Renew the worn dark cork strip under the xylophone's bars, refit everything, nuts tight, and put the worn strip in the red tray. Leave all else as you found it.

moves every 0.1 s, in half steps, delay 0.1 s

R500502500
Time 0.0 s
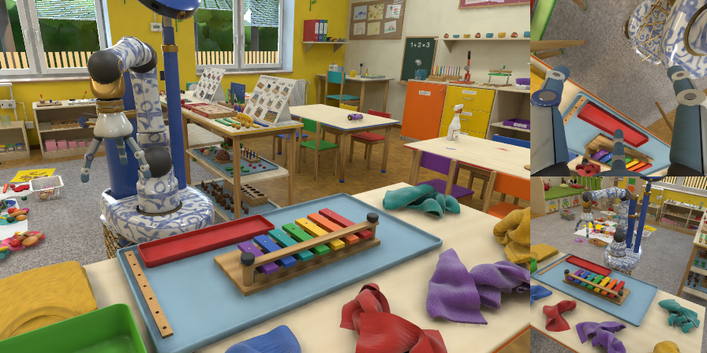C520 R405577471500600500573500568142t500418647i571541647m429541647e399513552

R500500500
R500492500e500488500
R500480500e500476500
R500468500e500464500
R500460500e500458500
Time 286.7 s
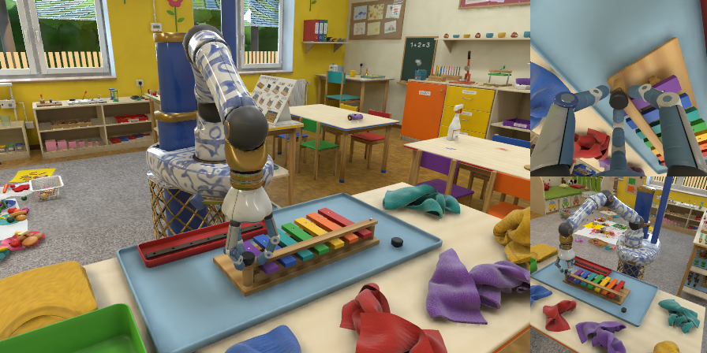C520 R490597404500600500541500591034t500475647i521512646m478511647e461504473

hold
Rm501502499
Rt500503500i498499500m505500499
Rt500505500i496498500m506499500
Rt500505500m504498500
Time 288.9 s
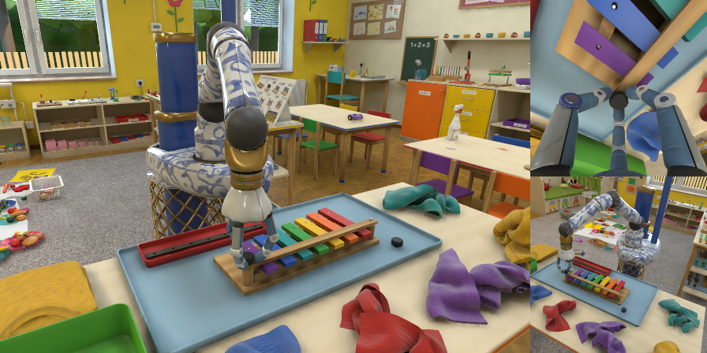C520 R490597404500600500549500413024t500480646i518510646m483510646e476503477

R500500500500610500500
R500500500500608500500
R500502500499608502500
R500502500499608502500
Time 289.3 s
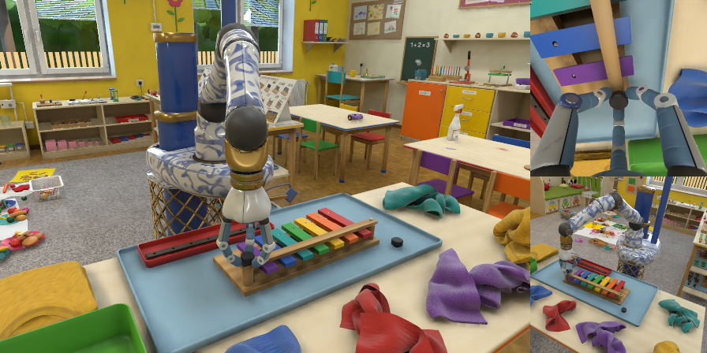C520 R490597404500600500471500404024t500480646i518510646m483510646e482504478

R503500499498608499500
R500502500498608499500
R500502500500608500500
R500502500500608500500
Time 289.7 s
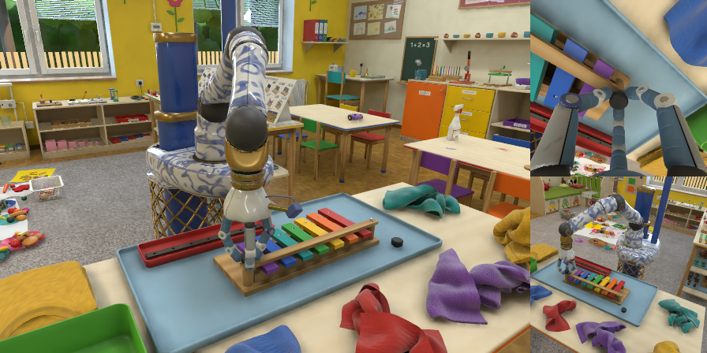C520 R490597404500600500411500455024t500481646i518510646m483510646e487505479

R500502500499608502500
R500500500499608502500
R498500499500608500500
R498502499498608499500
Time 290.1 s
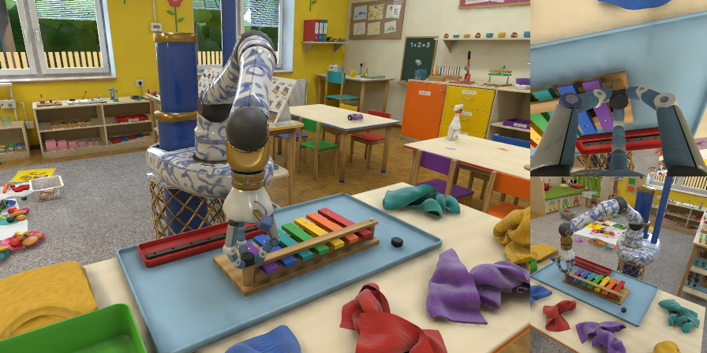C520 R490597404500600500405500532024t500481646i518510646m483510646e491508480

R500500500497608501500
R500500500499608502500
R500502500500602500500
R500502500500564500500m503490497
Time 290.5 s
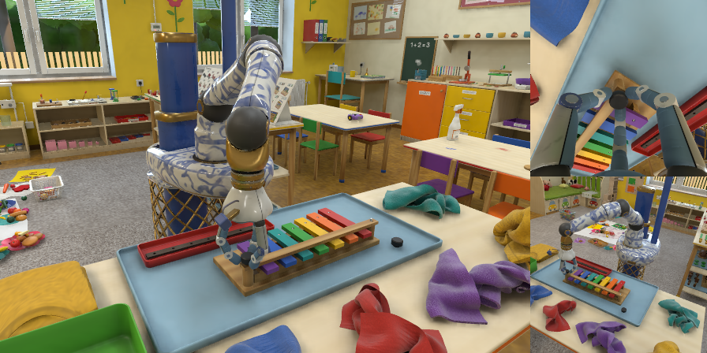C520 R490597404500600500457500590025t500480646i517510646m485515646e496510481

Ri494499498m501486497
hold
R500502500i496500499
hold
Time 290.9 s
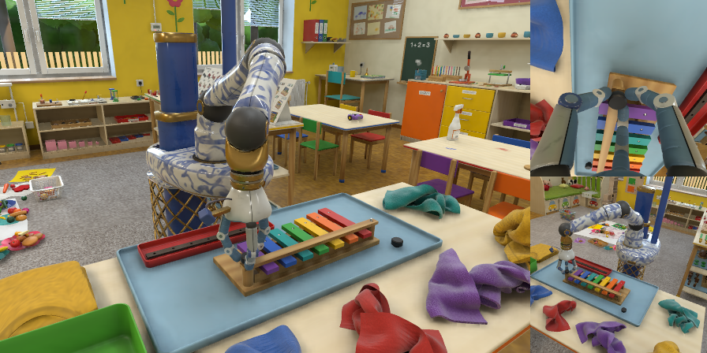C520 R490597404500600501475499597024t500479647i516510646m487516646e496511481

hold
hold
hold
R504498497t500504498i498499499m502494498
R504494497t500501500i499500500m500498500
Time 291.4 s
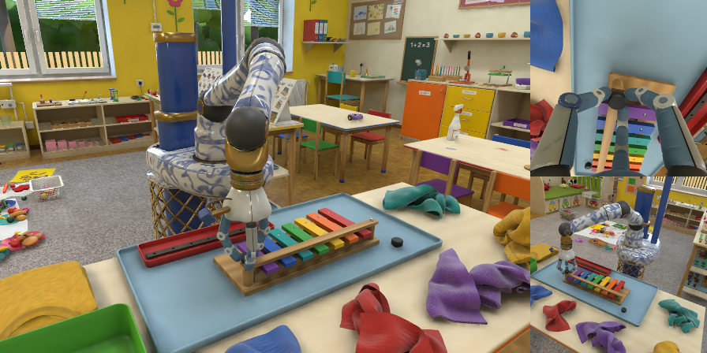C520 R490597404500600501475499597024t500479647i515510646m486515646e496511481

R502496496500498500500t500499500i500500499m500503500
R501496498500492500500t500498500i501500500m500503500
R500500500500474500500t500497500i502501500m499502500
R500502500500452500500t500497500i502501500m498502500
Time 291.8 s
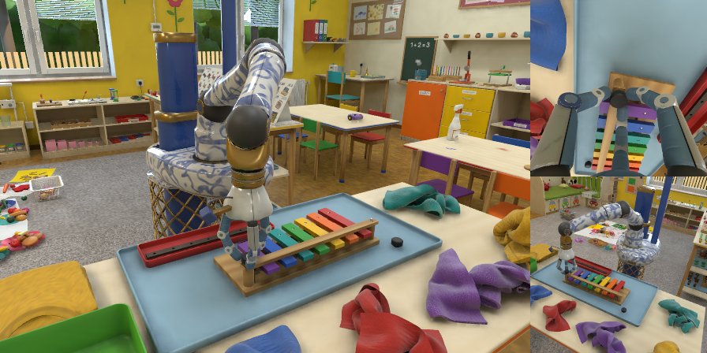C520 R490596404500600500470499596028t500478647i517511646m485517646e496510480

R500504500501422498500
R500502500501398498500i502501500m497498500
R500502500500388500500i503500500m496496500
R499502502500386500500m496496500
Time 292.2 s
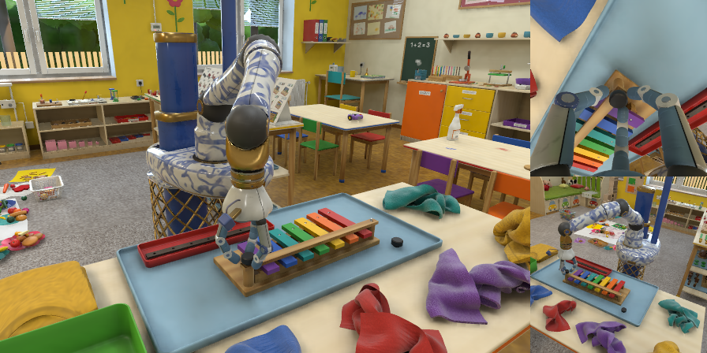C520 R490596404500600501420500560032t500475647i519513646m482517646e492508480

R500502500502384501500
R500502500502382501500m498499500
R502502501501384498500m499499500
R499502502501386498500
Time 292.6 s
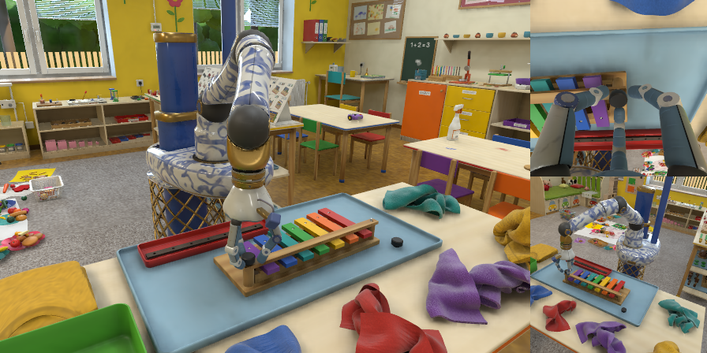C520 R491596404499600501402499479034t500475647i521512646m479513646e486505479

R499502502501386498500
R500502500500386500500
R500500500500384500500
R500502500503384499500
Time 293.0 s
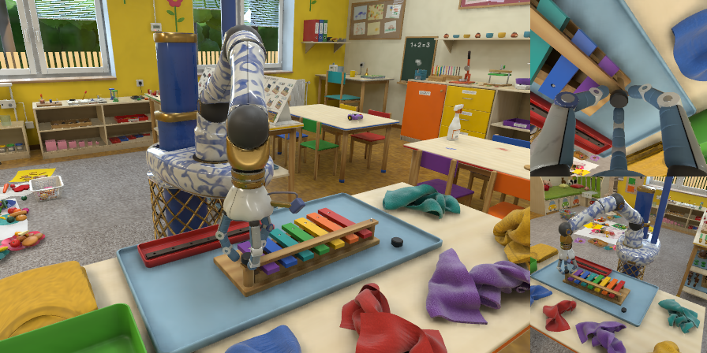C520 R491596404500600500452500412034t500475647i521512646m478513646e481503478

R500502500503386499500
R499502502500384500500
R499502502500382500500
R498502499501384498500
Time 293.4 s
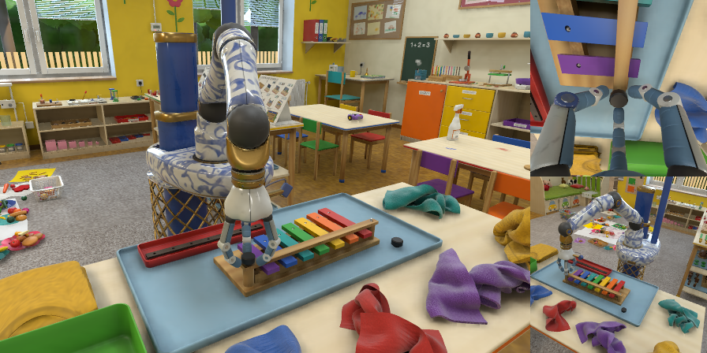C520 R491596404500600500535500406034t500475647i521512646m478513646e475502477

R498504499503386499500
R500502500500386500500
R500502500500384500500
R500502500500384500500
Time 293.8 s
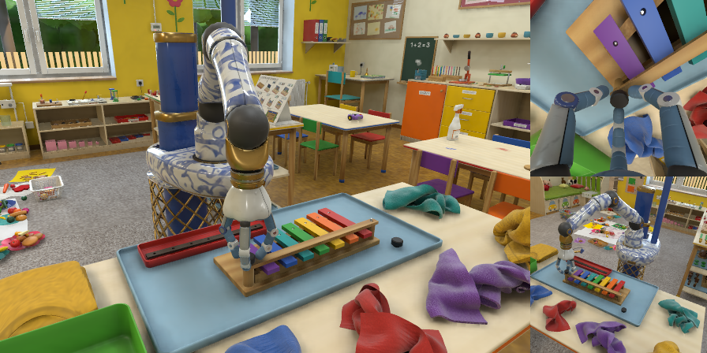C520 R490596404500600500594500465034t500475647i521512646m478513646e470503475

R500502500501384498500
R500502500501384498500
R498502499500386500500
R500502500500384500500
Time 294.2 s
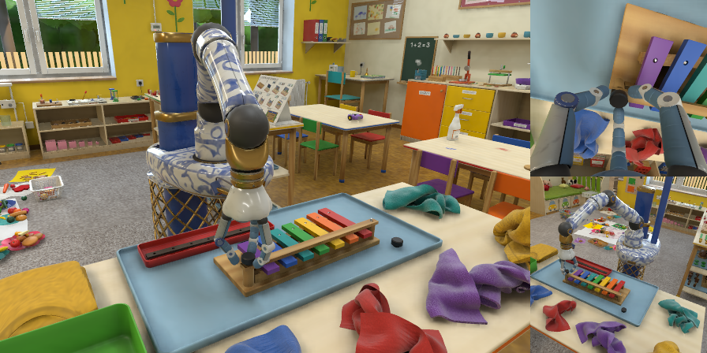C520 R490596404500600500587500548034t500475647i521512646m478513646e464504474

R500502500500384500500
R500502500500392500500
R500502500500432500500
R500504500500474500500
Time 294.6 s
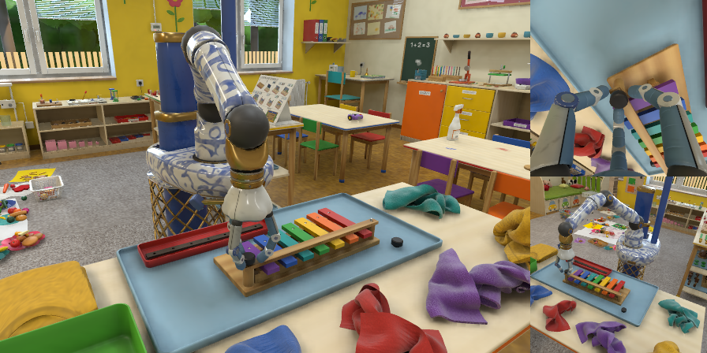C520 R490596404500600500527500596034t500475647i521512646m478513646e460505472

hold
hold
R500502500t500503500i499499501m502499500
R503502499t500505500i497498501m504498500
Rt500505500i496498500
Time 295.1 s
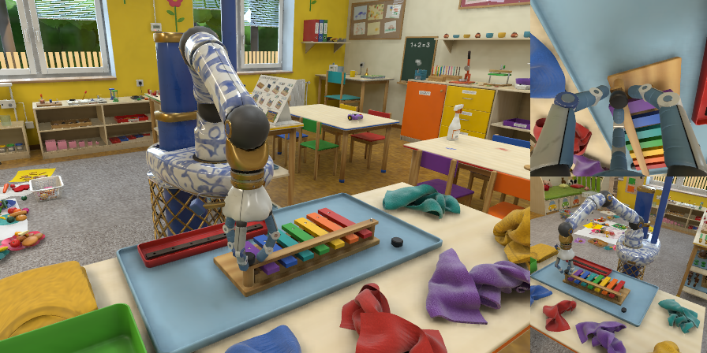C520 R490596404500600500522500598032t500477647i521512647m479512646e460505472

R500502500500508500500t500505500i495497500m504497500
R500502500500544500500t500501500i498499500m500499500
R500502500500584500500t500504498i494497497m505497498
R502502501500602500500t500507496i490495495m509494495
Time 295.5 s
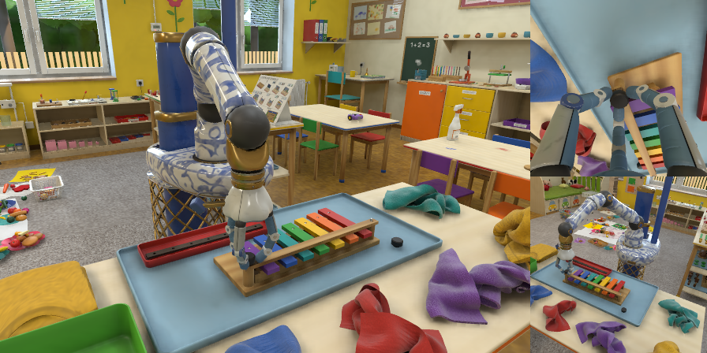C520 R491596403500600500543500590026t500480647i519510647m482511647e462505473

R501502503500606500500t500510495i486494493m513492493
R502500501500606500500t500511495i485494493m513492493
R502500501500606500500i485494492m513492493
R502500501499604502500
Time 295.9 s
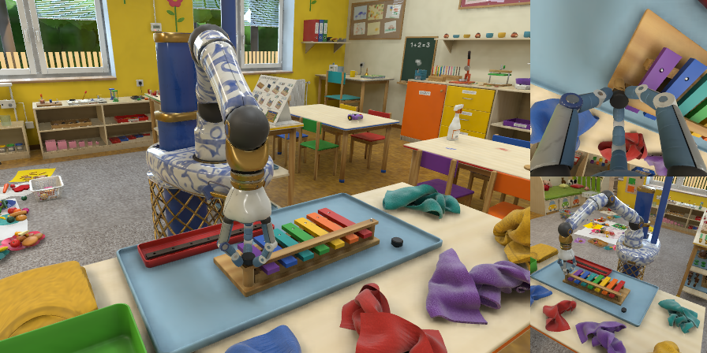C520 R490597404500600501594500534023t500481646i518509646m483510646e466504474

R502500501499606502500
R502500501500606500500
R500500500500606500500
R501500498500608500500
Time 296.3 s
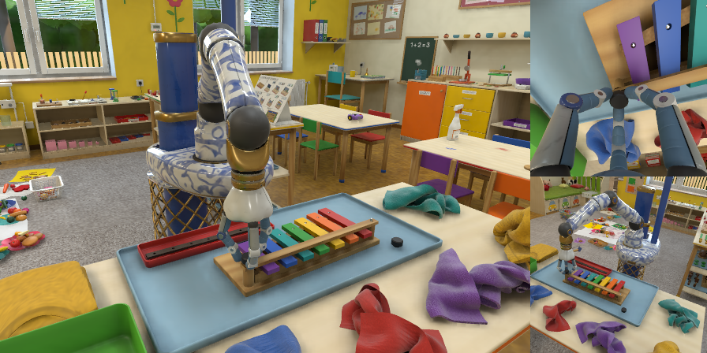C520 R490597404500600501591500458023t500481646i518509646m483510646e472503475

R503500499497606501500
R503500499497604501500i485495493
R500500500500606500500
R500500500500608500500
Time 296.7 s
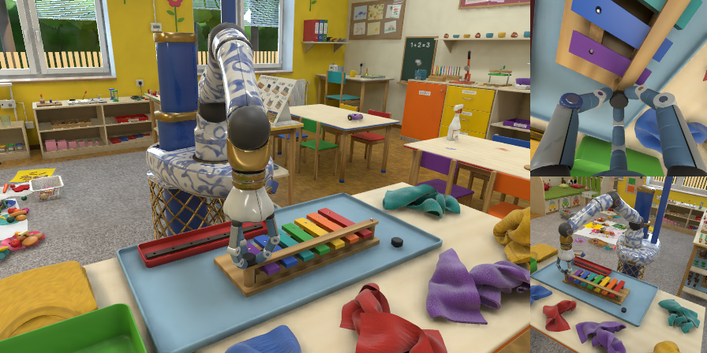C520 R491597404500600500534500406023t500481646i517509646m483510646e477503476

R500500500499606502500
R500500500499606502500
R500500500498606499500
R498500499498606499500
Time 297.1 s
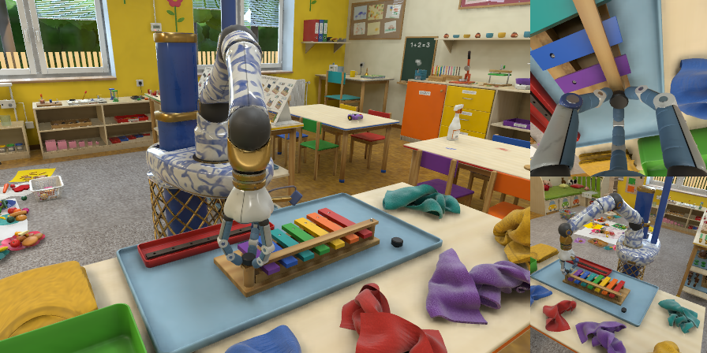C520 R491597404500600501457501410023t500481646i517509646m483510646e482504478

R498498499499606502500
R499500497499606502500
R498500499499608502500
R498500499500606500500t500511495i484497493m512490493
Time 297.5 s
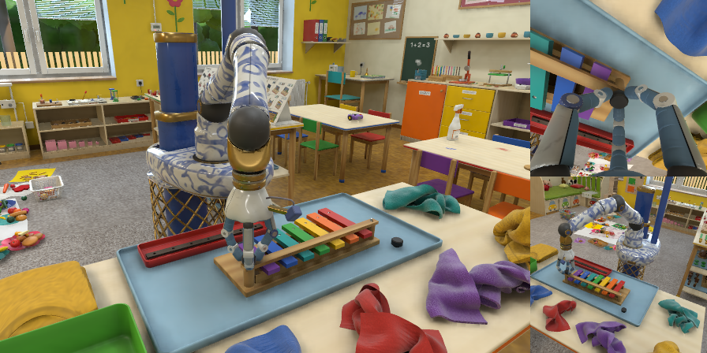C520 R491597404500600501406500467023t500482646i518508646m483511646e487506478

R500500500497606501500
R499500502497606501500
R499500502499606502500i483499493m510487493
R498500499500606500500i481501493m509485493
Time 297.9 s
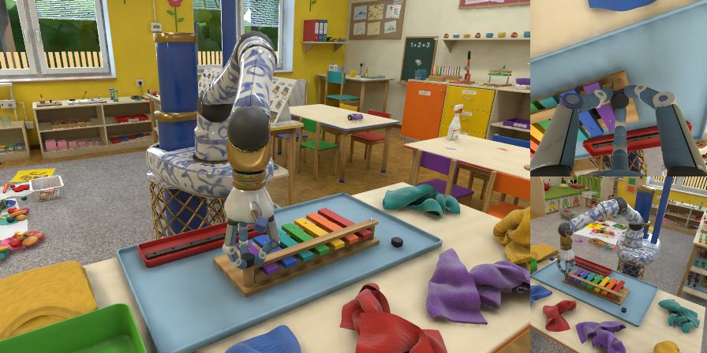C520 R491597404500600500410500543022t500482646i519505646m485514646e491508479

R500500500500600500500i482504494m508482493
R501502503500482500500i482507494m507480492
R501502503m506478492
hold
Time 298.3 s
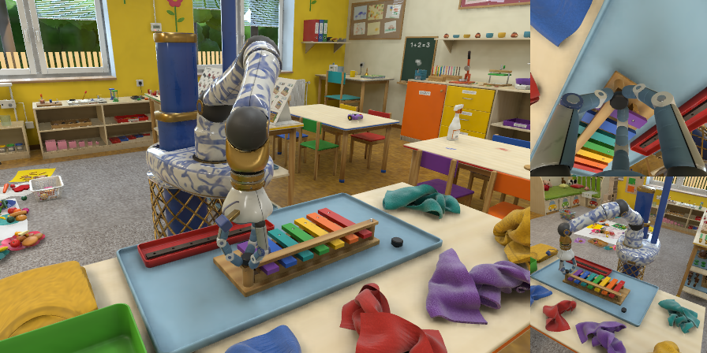C520 R490597403500600501423500564022t500482646i515508645m483514646e492509479

Ri487501495
hold
R500502500500500500500
hold
Ri489501496
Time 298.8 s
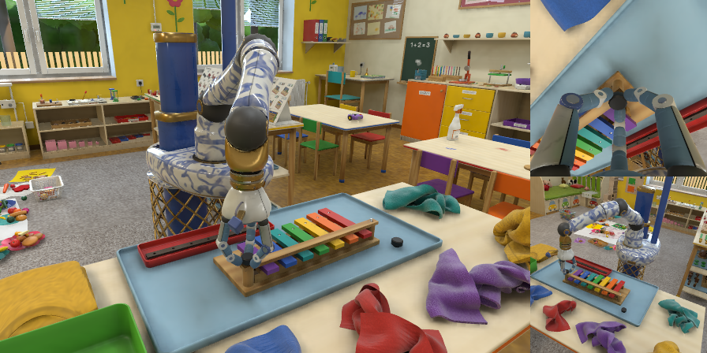C520 R490597403500600501421500562022t500482646i514509645m482513646e491509479

hold
R500502500
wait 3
Ri492499497m512484492
R503502504t500505498i495501499m506493497
R504500505t500499500i500501500m500500501
R504498505i500501500m499500500
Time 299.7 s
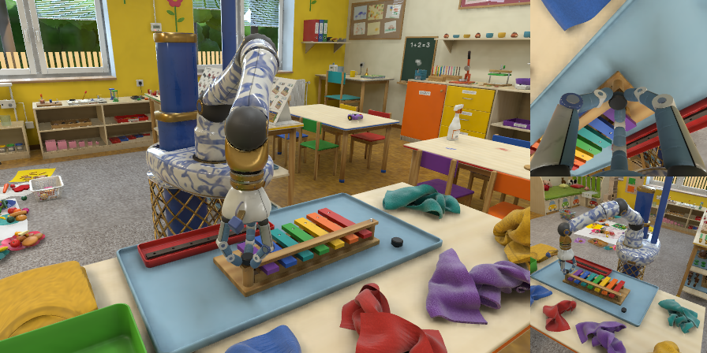C520 R490597403500600500421500562024t500481646i515510646m482514647e492508479

R504490502500500500500t500498500i501501500m498500500
R505472503t500498500i500501499m497500499
R512456506500496500500t500497500i501501499m497501500
R536454521500472500500t500496500i503502499m497501500
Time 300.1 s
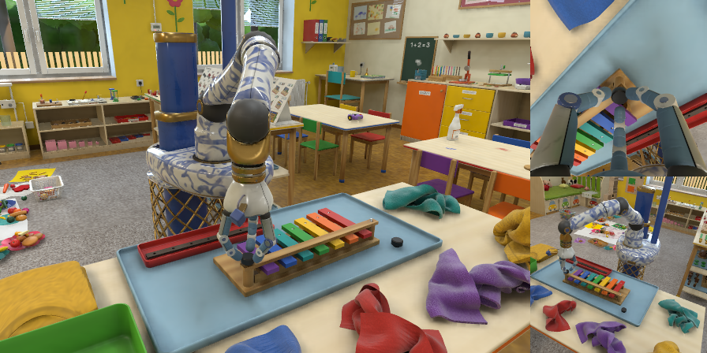C520 R492591404500600500421500561028t500478646i517511646m479514646e492506481

R564462533500446500500t500496500i505502500m499500500
R587480545500428500500i504501501m499499500
R600494551502418501500i503501501
R603502553502414501500t500499500
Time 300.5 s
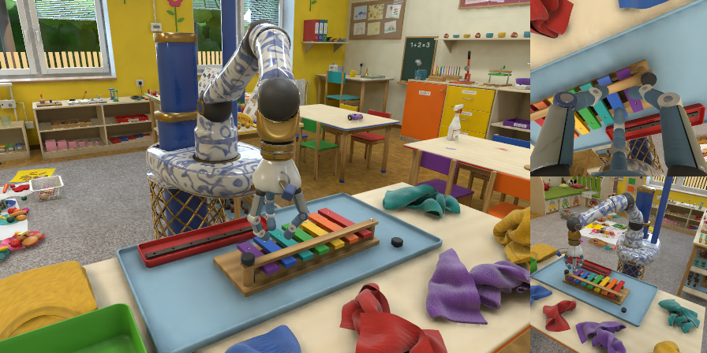C520 R509586413500600500401500516035t500475646i521513646m478514646e496500489

R605502554502408501500
R603502553501406498500
R605502554501402498500i501500500
R605502554500400500500
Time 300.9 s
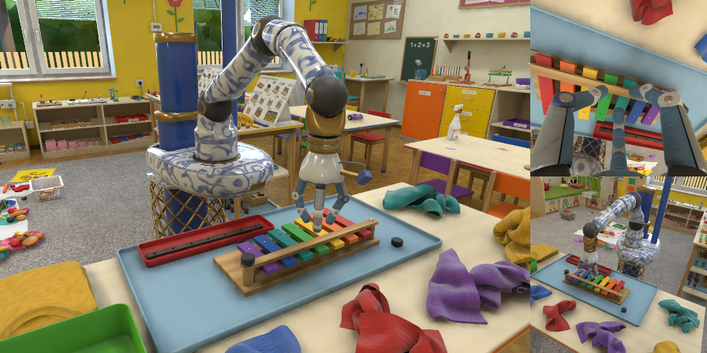C520 R531586424500600500415500448036t500474646i522513646m477513646e501498495

R603502553502400501500
R605502554503400499500
R605504554501402498500
R605504554501404498500
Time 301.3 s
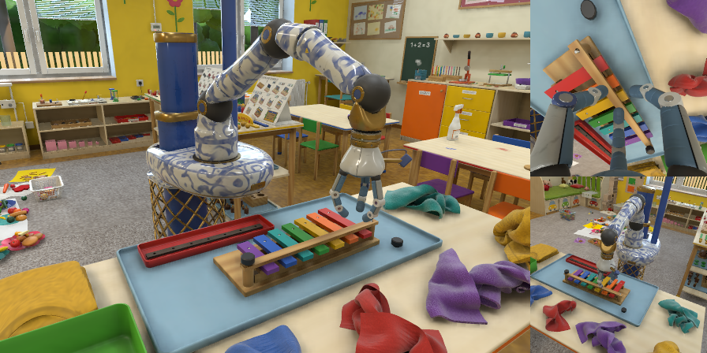C520 R554586436500600500472500404036t500474646i522513646m477513646e507500498

R603510553501406498500
R594530548500408500500
R582552542500412500500
R559570530501418498500
